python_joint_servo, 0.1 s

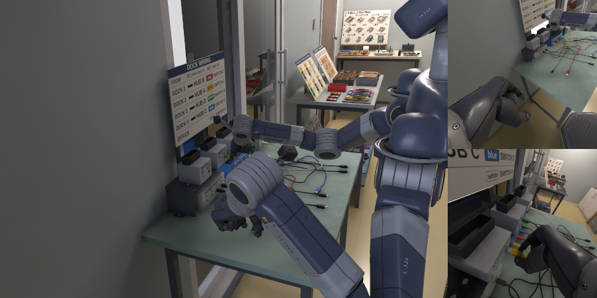R joints 19 60 -50 59 -4 -96 112, 675 -308 137, 40 -6 -91, 1 -100 7, 4, tips 16 33 124, 16 58 126, 7 45 62, -10 43 56, -22 42 51. L joints 84 62 -48 109 99 -101 3, 364 301 273, -16 -34 -93, -91 42 0, 14, tips 15 -26 124, 16 -68 126, 6 -43 74, -10 -41 66, -21 -39 59. Torso joints 552. Base. Camera 119 891 714, 41 -83 -38, -90 -42 -6
right.servo_j([0.339, 1.052, -0.878, 1.031, -0.066, -1.679, 1.951])
right.gripper.move(0.004)
right.move_thumb(0.016, 0.033, 0.124)
right.move_index(0.016, 0.058, 0.126)
right.move_middle(0.007, 0.045, 0.062)
right.move_ring(-0.010, 0.043, 0.056)
right.move_little(-0.022, 0.042, 0.051)
left.servo_j([1.465, 1.090, -0.836, 1.900, 1.728, -1.766, 0.050])
left.gripper.move(0.014)
left.move_thumb(0.015, -0.026, 0.124)
left.move_index(0.016, -0.068, 0.126)
left.move_middle(0.006, -0.043, 0.074)
left.move_ring(-0.010, -0.041, 0.066)
left.move_little(-0.021, -0.039, 0.059)
torso.move(0.552)
base.move(0.000, 0.000, 0.000)

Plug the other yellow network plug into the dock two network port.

right.servo_j([0.329, 1.063, -0.875, 1.007, -0.063, -1.665, 1.942])
right.gripper.move(0.000)
right.move_thumb(0.018, 0.045, 0.121)
right.move_index(0.019, 0.043, 0.120)
right.move_ring(-0.010, 0.044, 0.055)
left.move_thumb(0.015, -0.027, 0.124)
left.move_index(0.015, -0.068, 0.126)
left.move_ring(-0.010, -0.041, 0.065)
